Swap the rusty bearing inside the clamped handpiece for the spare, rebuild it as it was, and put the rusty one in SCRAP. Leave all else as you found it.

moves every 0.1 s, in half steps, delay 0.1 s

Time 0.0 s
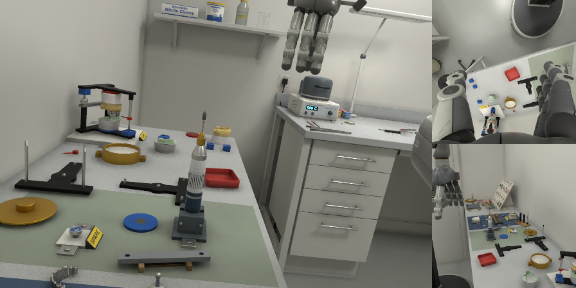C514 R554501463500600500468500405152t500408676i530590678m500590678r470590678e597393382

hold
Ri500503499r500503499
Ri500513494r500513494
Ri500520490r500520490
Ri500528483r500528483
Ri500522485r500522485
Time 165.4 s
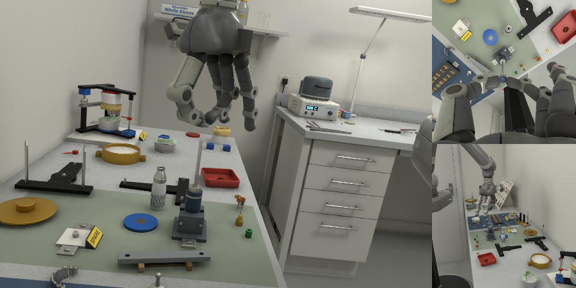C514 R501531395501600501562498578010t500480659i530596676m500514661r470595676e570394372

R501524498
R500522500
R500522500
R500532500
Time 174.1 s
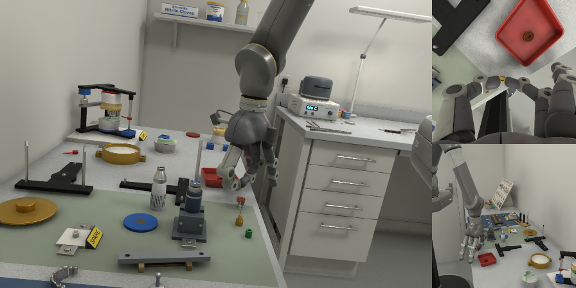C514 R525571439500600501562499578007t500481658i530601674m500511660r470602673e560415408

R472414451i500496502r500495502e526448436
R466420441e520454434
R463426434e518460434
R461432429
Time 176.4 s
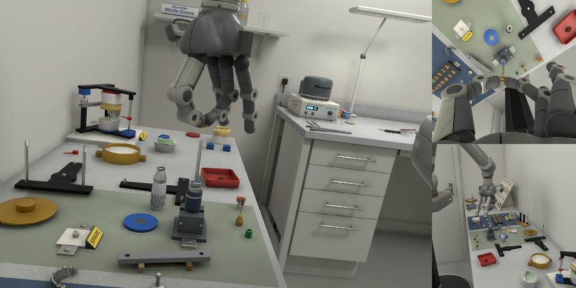C514 R501531395500600500563500578007t500481658i530595676m500511660r470595676e570394373

R500522500
R500518500
R501520503
R502530501
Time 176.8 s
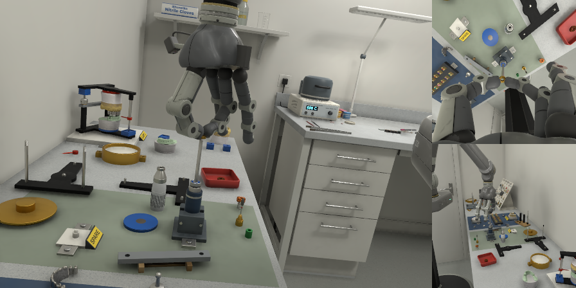C514 R501535395500600500563500578007t500481658i530595676m500511660r470595676e567396375

R500538500
R500544500
R500548500e472520526
R500548500
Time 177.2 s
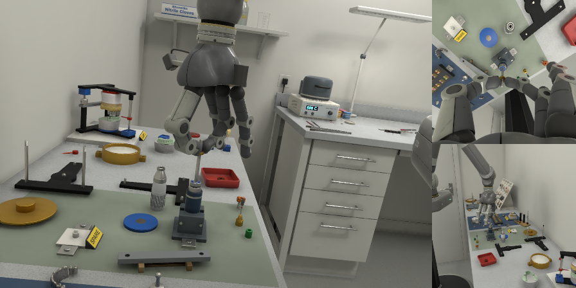C514 R501542396500600500563500578007t500481658i530595676m500511660r470595676e562399379

R500546500
R501538498
R502526501
R502512501
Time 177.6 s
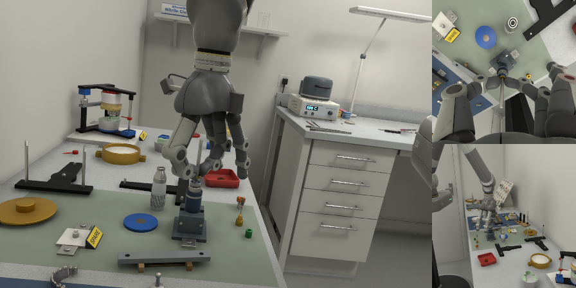C514 R501554396500600500563500578006t500481658i530595676m500511660r470595676e555403383

hold
R500502500
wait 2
Rt500504498m500495497
Rt500501500m500499500
R500500500t500498500m500501500
Rt500497500m500503500
Rt500495500m500505500
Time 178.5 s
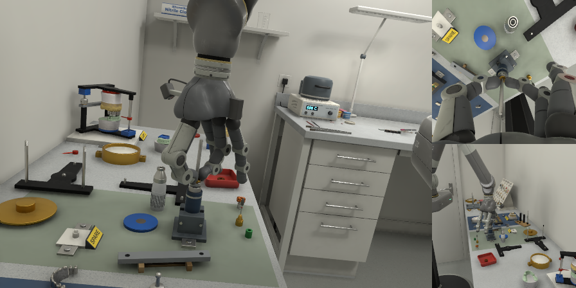C514 R501555396500600500563500578007t500481658i530595676m500511660r470595676e555404383

Rt500492500i500508496m500511500r500508496
Rt500491500i500517491m500511500r500519490
Rt500496500i500519489r500520488
Ri500516489r500518488
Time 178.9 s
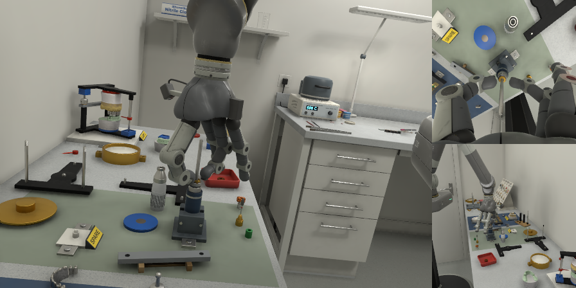C514 R501555396500600500563500578026t500473658i530606671m500522660r470607670e554404384

Rt500501500i500511491r500512490
Ri500510492r500509493
Rt500501500i500508494
Rr500503498
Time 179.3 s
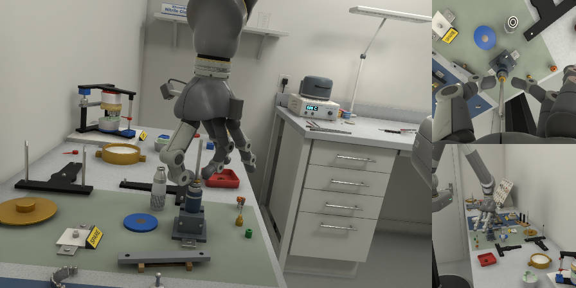C514 R501555396500600500563500578028t500473658i530622660m500524660r470623658e554404383

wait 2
Ri500502498
R500498500i500502498
hold
R500488500
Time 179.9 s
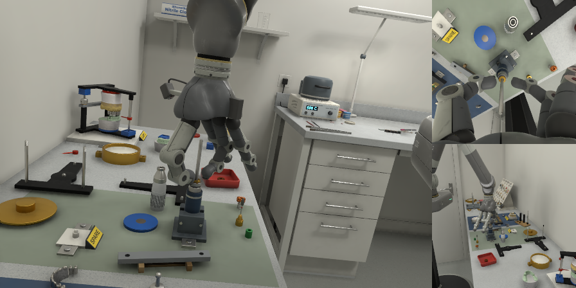C514 R501555396500600500563500578027t500473658i530623659m500524660r470625657e555404383

R500472500
R500454500
R501440498i500503497
R500434500
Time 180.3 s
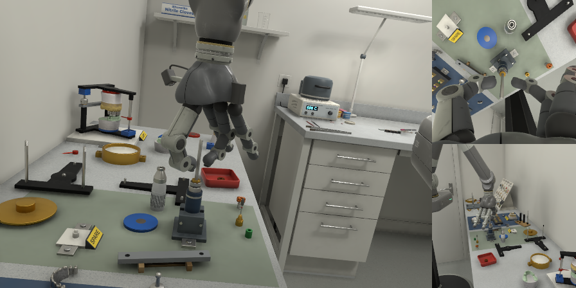C514 R501549396499600500563500578027t500473658i530623659m500524660r470625657e559401381

R500434500
R507442508
R520454522501502498500
R536478542501506498500
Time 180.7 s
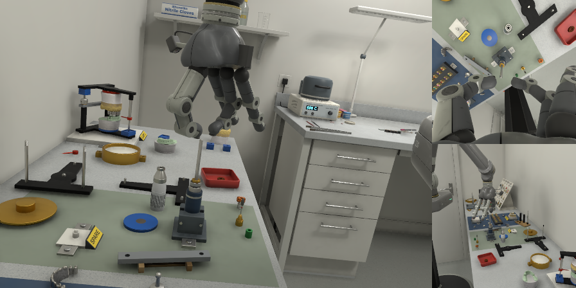C514 R501535396499600500563500578027t500473658i530622659m500524660r470625657e568396375

R551510562498508499500
R558538573498510499500
R560556574501510498500e496514548
R555566566501510498500
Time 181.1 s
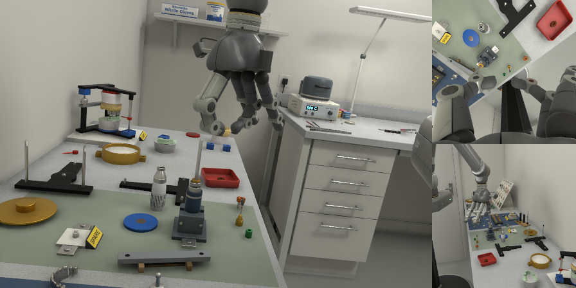C514 R513537411500600500568500574027t500473658i530622659m500524660r470625657e572395377

R550574559503512499500
R541584550503512499500
R533590541502510501500
R523584529502506501500
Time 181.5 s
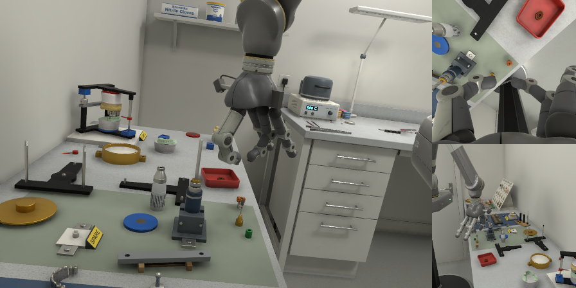C514 R523555423501600500573499568027t500473658i530622659m500524660r470625657e567401390

R513568514503504499500
R504544505
hold
R500502500
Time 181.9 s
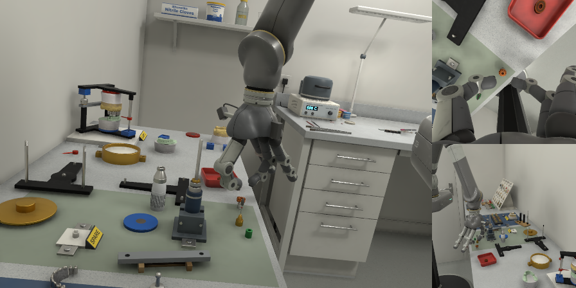C514 R526568426501600501575499566027t500473658i530622659m500524660r470625657e559409400

hold
hold
hold
hold
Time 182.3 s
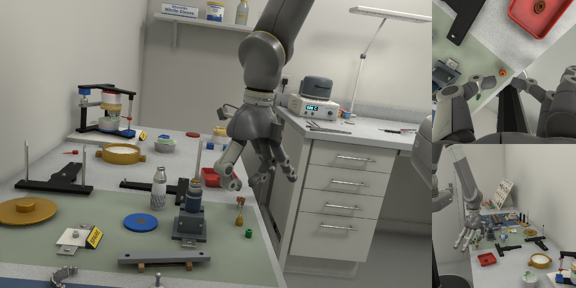C514 R526568426501600501575498566027t500473658i530622659m500524660r470625657e559409399

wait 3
R500518500
R500534500
R499534502
R500524500
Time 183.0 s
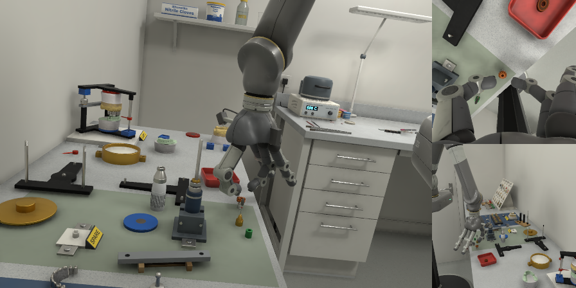C514 R526571426501600501575498566027t500473658i530622659m500524660r470625657e556412401

R501512498
hold
hold
hold
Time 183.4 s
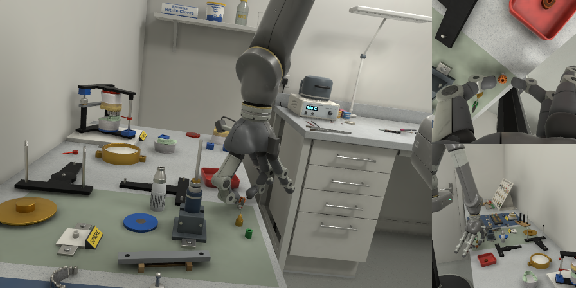C514 R526575426501600501575498566027t500473658i530622659m500524660r470625657e554414403

hold
Rt500505500i500502498m500495500
hold
Rm500495500
Rt500503500m500495500
Rt500503500m500495500
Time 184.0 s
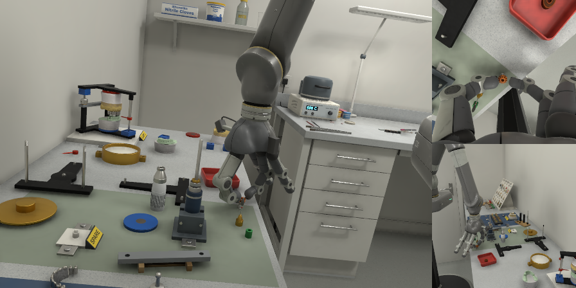C514 R526574426501600501575498566019t500478658i530621660m500520660r470625657e554414402

Rt500503500m500495500
Rt500504500m500495500
Rt500500499m500499499
Ri500501499m500498498r500498501
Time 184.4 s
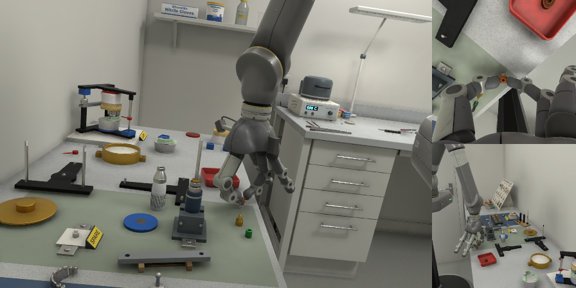C514 R526574426501600501575498566012t500480659i530621660m500515661r470625657e554414402

Ri500500499r500497503
Rt500501499i500499500m500498499r500497503
Rm500498500r500494505
Ri500502498r500497502
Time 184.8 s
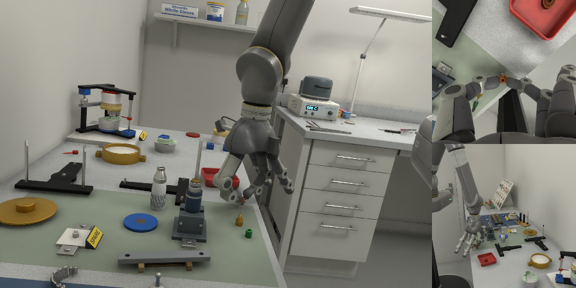C514 R526574426501600501575498566011t500480657i530617664m500514659r470622659e554414402

hold
hold
Rt500503499m500496498
Rr500505496
R500496500
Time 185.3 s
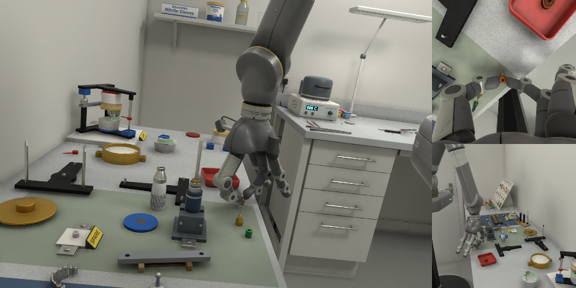C514 R526574426501600501575498566011t500480657i530615665m500514659r470614666e554414402

R500490500t500504499i500504497m500495498
R500486500i500503497m500494498r500503498
R500480500t500505498i500502498m500493497
R496458495t500506497m500492496r500501499
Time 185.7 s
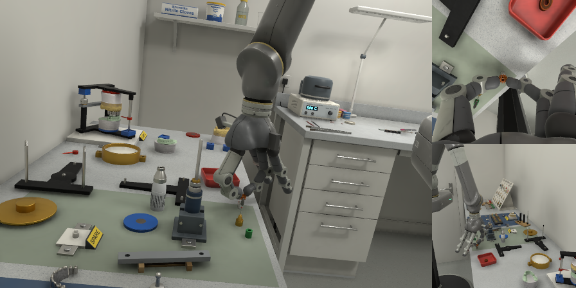C514 R526572426501600501575498566011t500480658i530616664m500514660r470617664e555412401

R490432490500498500500i500495504m500491496r500499501e545458468
R483414477500494500500t500507497i500493505m500490495r500498502e550452454
R474406465498490499500m500489495r500497502
R461410454498490499500t500508496m500488494
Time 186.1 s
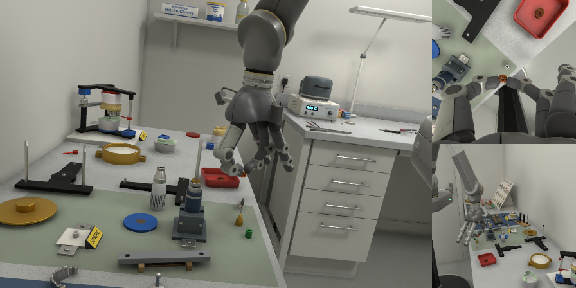C514 R523556422501600502573498568010t500480658i530612667m500514660r470616664e564404394

R454416447498490499500i500496502
R450424441498488499500t500509495i500495503m500487493r500502499
R446430436498488499500i500495503r500503498
R443438433500490500500t500510494i500494503m500486492r500502498
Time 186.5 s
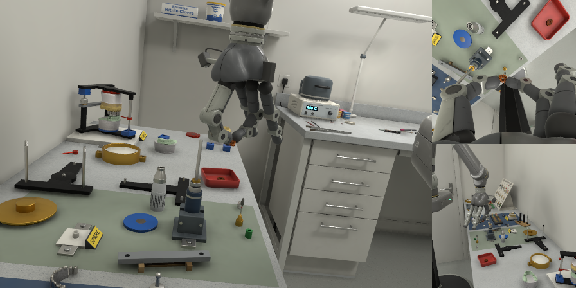C514 R513538410501600502567498574010t500480658i530607670m500514660r470611668e570396380

R443446433499492502500
R455466446497494501500t500511494i500495503m500484491r500499501
R468488462498496499500i500496502r500494504
R483498481t500512493i500496502m500483490r500493505
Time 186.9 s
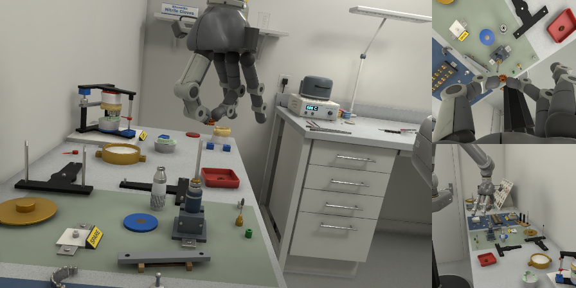C514 R502528397501600502563498577010t500480659i530601673m500514660r470611668e572394372

R495500493i500496502r500496503
Ri500497501r500498501
Ri500497501r500501499
hold
